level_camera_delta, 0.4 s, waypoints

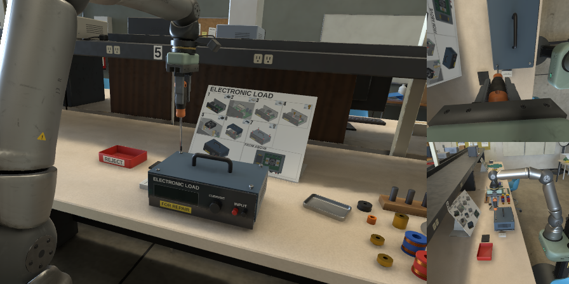R -78 125 779, 0 100 0, -30 0 -95, 31. Base. Camera 388, 2 30 95, 100 -6 0

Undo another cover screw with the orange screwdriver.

R497500499500605500490 B500500500
